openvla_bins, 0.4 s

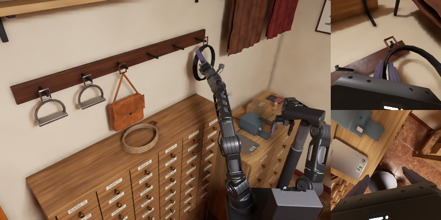R 824 167 1823, 0 83 56, 100 3 -5, 110. L 201 -342 1528, -36 -83 43, 53 20 83, 17. Camera 2225, 0 -83 -56

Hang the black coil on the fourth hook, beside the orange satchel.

129 128 128 128 128 128 255 120 160 80 128 128 130 0
